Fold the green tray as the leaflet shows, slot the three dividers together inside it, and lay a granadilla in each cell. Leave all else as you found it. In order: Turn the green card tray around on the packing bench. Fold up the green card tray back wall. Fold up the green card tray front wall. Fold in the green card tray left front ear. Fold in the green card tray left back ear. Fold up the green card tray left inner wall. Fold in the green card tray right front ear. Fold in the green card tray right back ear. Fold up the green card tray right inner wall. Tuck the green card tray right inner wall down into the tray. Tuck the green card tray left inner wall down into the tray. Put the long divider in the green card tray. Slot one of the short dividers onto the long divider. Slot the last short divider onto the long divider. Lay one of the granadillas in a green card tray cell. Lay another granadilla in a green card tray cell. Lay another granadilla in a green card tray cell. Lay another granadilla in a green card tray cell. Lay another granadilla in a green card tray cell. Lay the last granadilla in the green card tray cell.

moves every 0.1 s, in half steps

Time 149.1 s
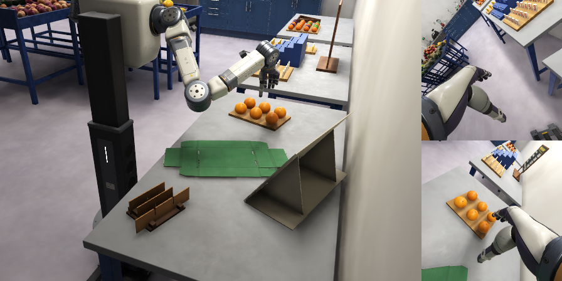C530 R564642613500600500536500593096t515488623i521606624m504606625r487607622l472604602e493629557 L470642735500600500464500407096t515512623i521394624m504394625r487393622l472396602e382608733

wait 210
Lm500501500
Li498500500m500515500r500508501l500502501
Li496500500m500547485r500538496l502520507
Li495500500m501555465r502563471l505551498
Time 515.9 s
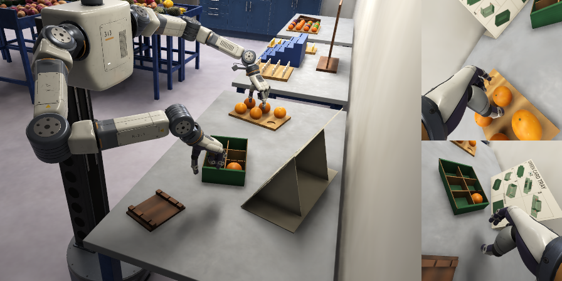C530 R503657482500600500585500553060t515509624i523584625m506584625r490541566l478539560e407610439 L563672644500600500440500580053t515500624i515407625m507457574r490460566l479461560e477595684

L500546502
L500554500t500494500i500505500
L500540502t500495500i500505500
L500522500t500495500i500505500
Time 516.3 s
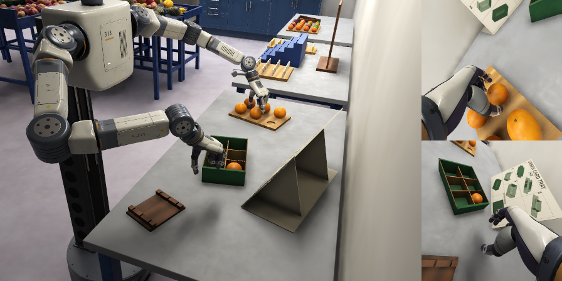C530 R503657482500600500585500553060t515509624i523584625m506584625r490541566l478539560e407610439 L564680644500600499440500580043t515493624i515413625m507457574r490460566l479461560e479600682

L500510500t500495500i500505500
L500502500t500496500i500505500
Lt500496500i500505500
Lt500498500i500502500
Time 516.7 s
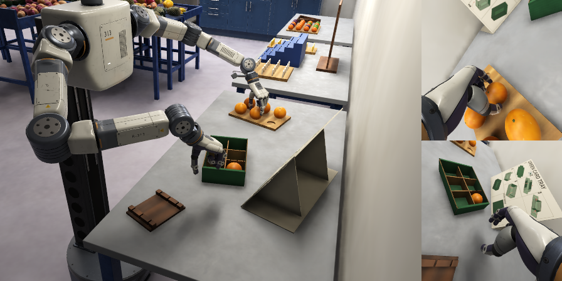C530 R503657482500600500585500553060t515509624i523584625m506584625r490541566l478539560e407610439 L563681644500600500440500580037t515489624i515418625m507457574r490460566l479461560e479600681

Lt500493500i500507500m500500499r500500499l500500499
Lt501488499i501511499m500500497r500500497l501500497
Lt501487499i501513499
Lt500486499i501514499m500500497r500500497l501499497
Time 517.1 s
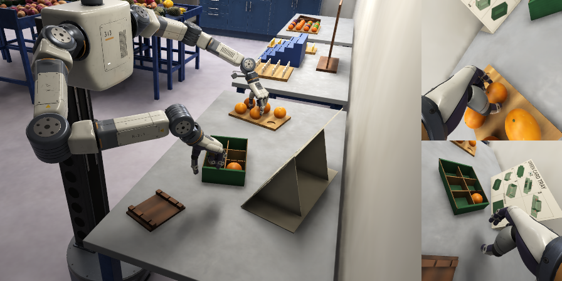C530 R503657482500600500585500553060t515509624i523584625m506584625r490541566l478539560e407610439 L563681644500600500440500580034t515488624i515419625m507457571r490460563l479461557e479600681

Li501514498m500500497r500500497l501500497
Lt500486498m500500497r500500497l500500498
Lt501486498m500500497r500500497l500500498
hold
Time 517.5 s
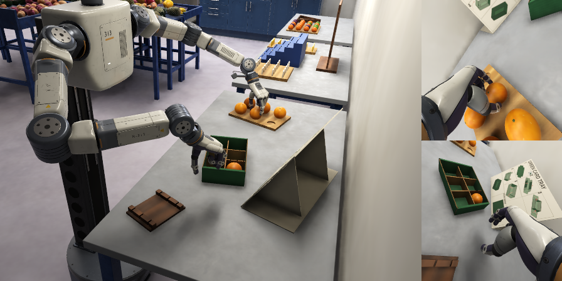C530 R503657482500600500585500553060t515509624i523584625m506584625r490541566l478539560e407610439 L563682644500600500440500580033t515487624i515421625m507457567r491460560l479460554e479600681

L500496498m500500497r500499497l500499498
L500488498
L500474500
L500458502m500499498r499499499l500499498e497472512
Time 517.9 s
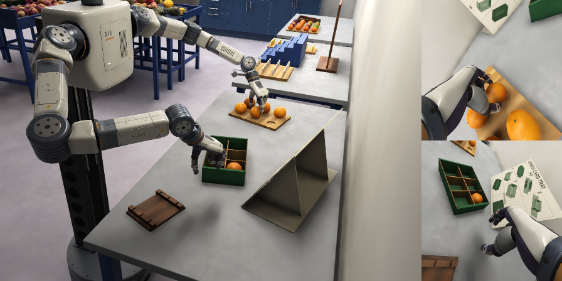C530 R503657482500600500585500553060t515509624i523584625m506584625r490541566l478539560e407610439 L563678644500600500440500580033t515487624i515421625m507457565r491459557l479459552e478599682

L497436492
L489416473
L474422445498500502500m500499499r500498499
L460450414498500504500
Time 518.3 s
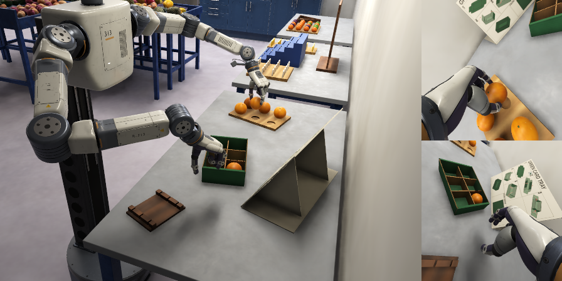C530 R503657482500600500585500553060t515509624i523584625m506584625r490541566l478539560e407610439 L560664637500600499440500580034t515487624i515421625m507455563r490458556l478459551e476592686

L451480391496502504500
L450494381496502504500
L450498381496500504500
L448498381496500504500e524506479
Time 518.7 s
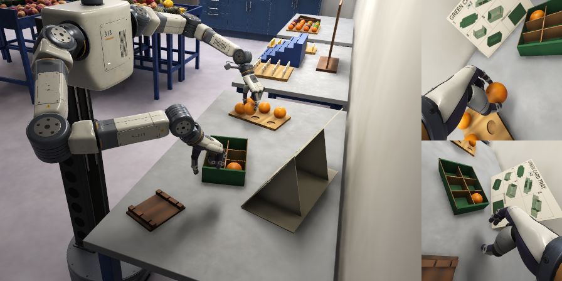C530 R503657482500600500585500553060t515509624i523584625m506584625r490541566l478539560e407610439 L551663614497600498440500580034t515487624i515421625m507455562r490457556l478459551e477592685

L449496385496500504500
L449496385496500504500
L448496383496500504500
L448498381496500504500
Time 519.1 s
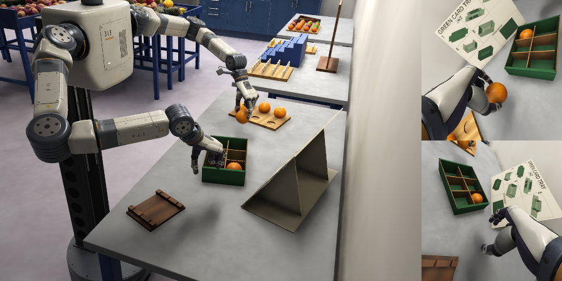C530 R503657482500600500585500553060t515509624i523584625m506584625r490541566l478539560e407610439 L540662591494600496440500580034t515487624i515421625m507455562r490457556l478459551e483594680

L448500383496500504500
L450500383496498504500
L450502383496498504500e539532437
L448502383496500504500
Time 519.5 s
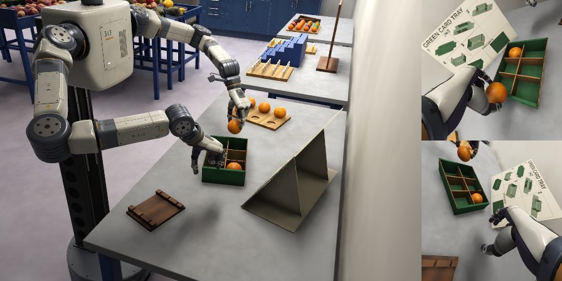C530 R503657482500600500585500553060t515509624i523584625m506584625r490541566l478539560e407610439 L531663568491599493440500580034t515487624i515421625m507455562r490457556l478459551e490601669

L449504385496500504500
L448504383
L448504383496500502500
L448502383496500502500
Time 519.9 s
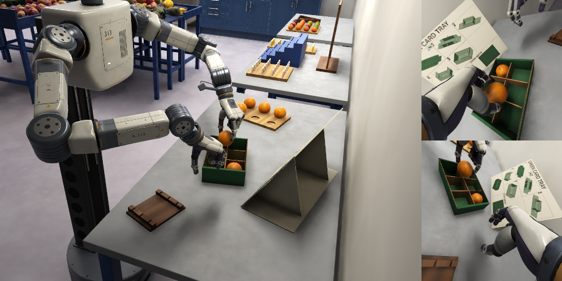C530 R503657482500600500585500553060t515509624i523584625m506584625r490541566l478539560e407610439 L521663545489599491440501580034t515487624i515421625m507455562r490457556l478459551e496609653

L451504391496500504500e520530407
L454504401
L465502420498500502500
L473502439
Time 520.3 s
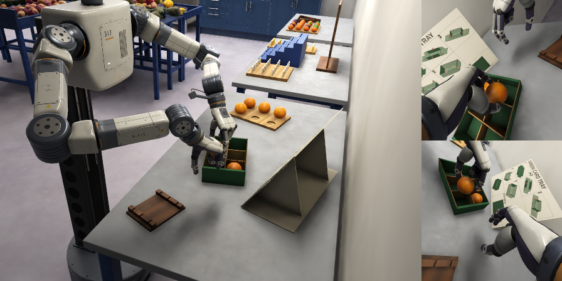C530 R503657481500600500585500553060t515509624i523584625m506584625r490541566l478539560e407610439 L512664526487599490440500580034t515487624i515421625m507455562r490457556l478459551e499615636

L484500464498500502500
L492500485
hold
hold
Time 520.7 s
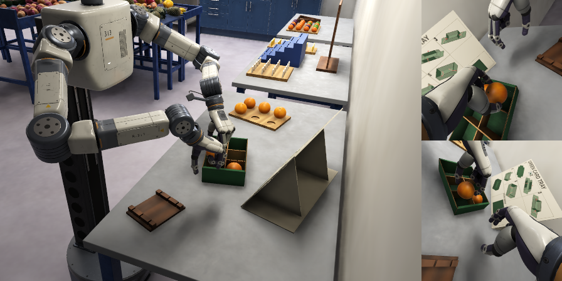C530 R503657482500600500585500553060t515509624i523584625m506584625r490541566l478539560e407610439 L511664523486598489440500580034t515487624i515421625m507455562r490457556l478459551e500616631

hold
hold
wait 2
L504510498500498500500
L506524495500496500500
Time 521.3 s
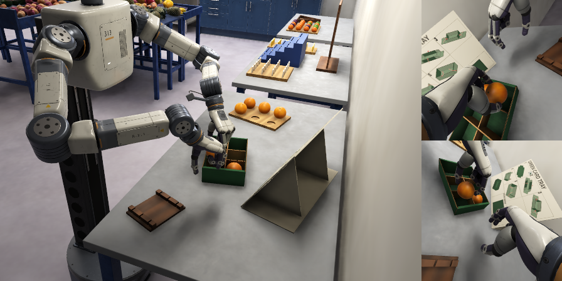C530 R503657482500600500585500553060t515509624i523584625m506584625r490541566l478539560e407610439 L511665523486598489440500580034t515487624i515421625m507455562r490457556l478459551e499616631

L504542496
L502554498
L500558500
L500554502
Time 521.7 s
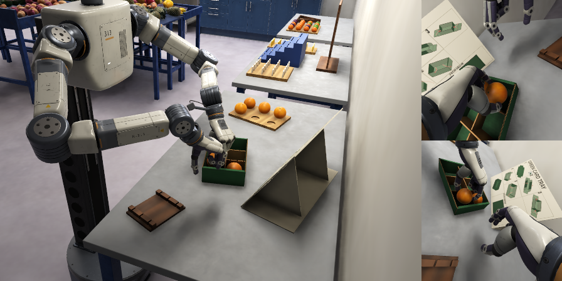C530 R503657481500600500585500553060t515509624i523584625m506584625r490541566l478539560e407610439 L512674522486598489439500579034t515487624i515421625m507455562r490457556l478459551e497621630

L500542500e492512497
L500530500
L500518500
L500512500
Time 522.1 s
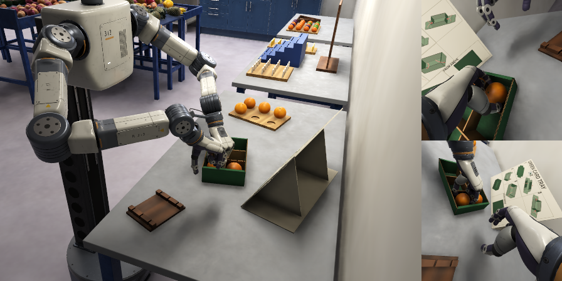C530 R503657482500600500585500553060t515509624i523584625m506584625r490541566l478539560e407610439 L512681523486598489439500579034t515487624i515421625m507455562r490457556l478459551e496623630

hold
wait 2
L500498500t501493500i501506500
L500492500t501500500i500501500
L500474500t500502500i500498500
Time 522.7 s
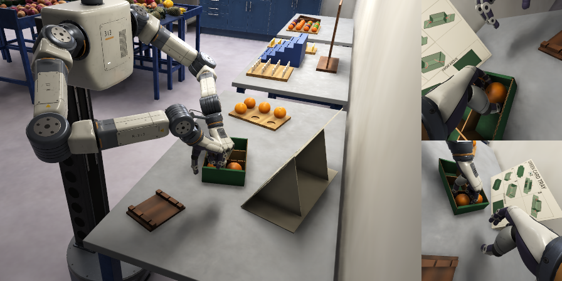C530 R503657482500600500585500553060t515509624i523584625m506584625r490541566l478539560e407610439 L512681522486598489439500579035t515488624i515420625m507455562r490457556l478459551e495623629

L502452504t500504500i500496500
L504422516t500510500i500490500m500501503r500501502l500501501
L508404535t500511500i500488500m500501506r500500504l500502505
L518424572502500498500i500492500r500501504l500501504e514450571
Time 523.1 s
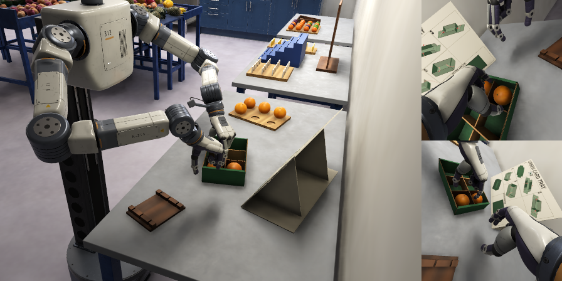C530 R503657481500600500585500553060t515509624i523584625m506584625r490541566l478539560e407610439 L512668525487598489438501579048t515496625i515410626m507456566r490458558l478460552e498618633

L526462608504500496500m500500506r500502506l500501503
L533492631504500496500m500500506r500502505l501501504
L533500633504500498500r500501504l501501504
L535502633504500498500
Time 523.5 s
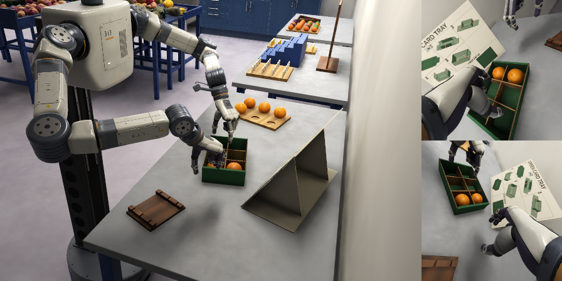C530 R503657482500600500585500553060t515509624i523584625m506584625r490541566l478539560e407610439 L518663548490599491438501579053t515500624i515407625m507456573r490460564l479461558e495610654

L535504631504500498500r500500502
L535504631504500496500l500500501e457446598
L533504631m499501501
L533502631504500498500
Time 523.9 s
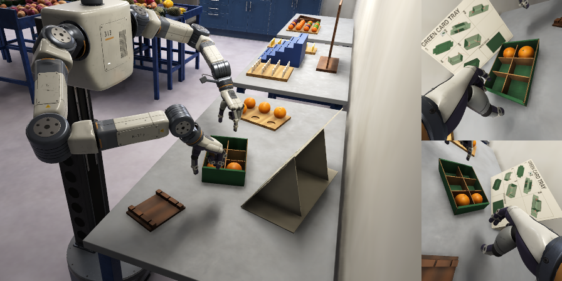C530 R503657481500600500585500553060t515509624i523584625m506584625r490541566l478539560e407610439 L525664574492599493438501579053t515500624i515407625m506456574r490460566l479461559e487600674

L533504631504500498500
L533508629504502496500
L535512629504500496500
L535516631504500496500
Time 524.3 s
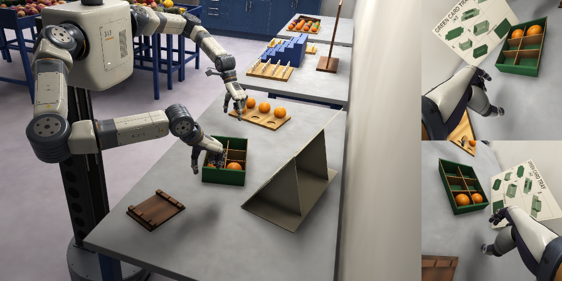C530 R503657482500600500585500553060t515509624i523584625m506584625r490541566l478539560e407610439 L531665600495600495439501579053t515500624i515407625m506457574r490460566l479461559e476591686

L535516633
L533516631504500496500
L533516631504500496500
L533516631504500496500
